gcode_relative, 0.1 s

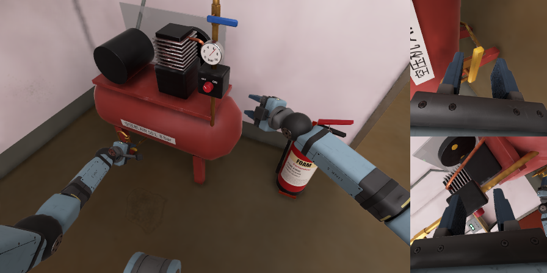R 730 21 627, 66 71 -25, -45 10 -89, 42. L 683 529 287, 76 -2 -65, -64 11 -76, 42. Camera 144 21 1092, 65 18 -74, 26 -96 0

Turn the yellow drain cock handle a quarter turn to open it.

T1 G91 G1 X0.3 Y-0.1 Z0.3
T2 G91 G1 X6.3 Y-0.8 Z-5.1
